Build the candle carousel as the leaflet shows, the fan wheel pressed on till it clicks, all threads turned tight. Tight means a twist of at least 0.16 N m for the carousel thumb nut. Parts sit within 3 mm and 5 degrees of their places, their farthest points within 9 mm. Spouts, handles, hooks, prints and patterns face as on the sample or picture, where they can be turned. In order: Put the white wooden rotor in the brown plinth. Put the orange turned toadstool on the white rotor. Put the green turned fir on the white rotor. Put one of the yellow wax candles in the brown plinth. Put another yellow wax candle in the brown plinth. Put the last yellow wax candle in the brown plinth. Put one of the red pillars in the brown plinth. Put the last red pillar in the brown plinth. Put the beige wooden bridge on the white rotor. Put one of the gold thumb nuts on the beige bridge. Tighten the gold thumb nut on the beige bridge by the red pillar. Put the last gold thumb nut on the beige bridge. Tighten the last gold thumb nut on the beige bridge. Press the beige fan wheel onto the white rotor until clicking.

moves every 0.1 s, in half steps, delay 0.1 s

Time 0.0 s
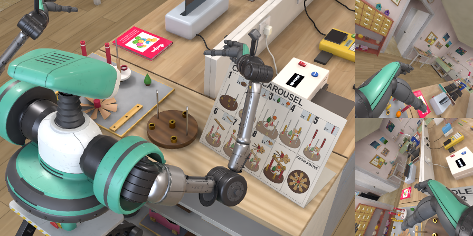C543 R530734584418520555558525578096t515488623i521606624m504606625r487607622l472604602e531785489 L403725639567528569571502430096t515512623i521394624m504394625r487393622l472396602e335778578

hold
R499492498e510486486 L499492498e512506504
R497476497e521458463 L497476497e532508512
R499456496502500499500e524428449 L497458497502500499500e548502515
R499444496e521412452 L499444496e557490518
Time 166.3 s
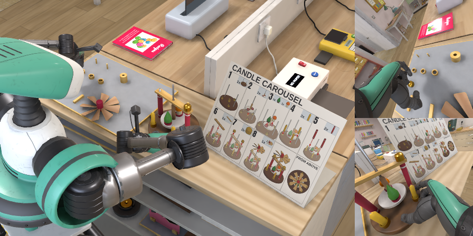C543 R491812566514565575598499482050t523503625i520593626m506544572r490540565l479539559e505738482 L406800641501600501512500401028t516483607i516423607m507457574r490460566l479461560e332730583

L446536541501460502500
L451544538501464502500
L467542526500474500500
L487532513500486500500
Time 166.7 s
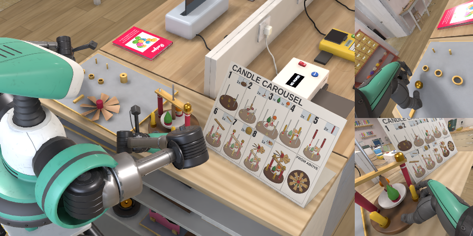C543 R491812566514565575598499482050t523503625i520593626m506544572r490540565l479539559e505738482 L396808648501600501536501407028t516483607i516423607m507457574r490460566l479461560e334731584

L498516504
hold
hold
hold
hold
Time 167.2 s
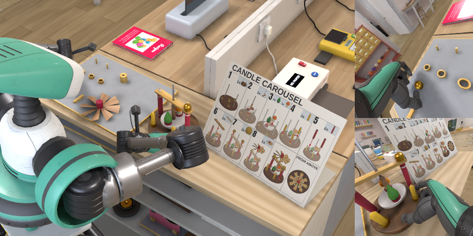C543 R491812566514565575598499482050t523503625i520593626m506544572r490540565l479539559e505738483 L395810649501600501538501407028t516483607i516423607m507457574r490460566l479461560e335732585

L504518502498498501500t500498500i500502501
L504534502t500495500i500505501
L504538502i500505500
L501528502t501496500i501505500
L503516501i501505500
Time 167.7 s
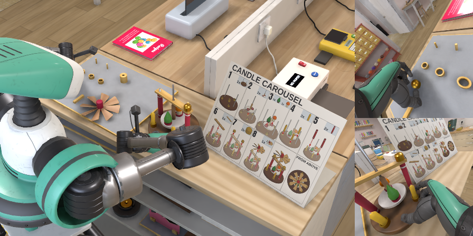C543 R491812566514565575598499482050t523503625i520593626m506544572r490540565l479539559e505738482 L395815649500600500538500408021t516479607i517427608m507457574r490460566l479461560e337733586

Li500505500
Lt500499500i500505500
Lt500497500i501505500
Lt500496500i501505500
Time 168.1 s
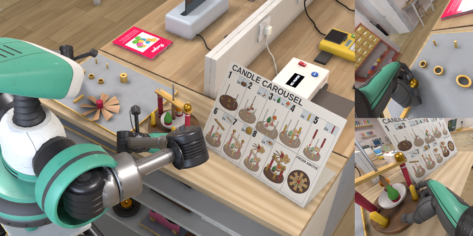C543 R491812566514565575598499482050t523503625i520593626m506544572r490540565l479539559e505738482 L395817649500600501538500408017t517477607i517433608m507457574r490460566l479461560e337733586

Lt500496500i500505500
Lt500496500i500505500
Lt500499499i500502499
L501500502t500496498i501505497m500500498r500500498l500499498
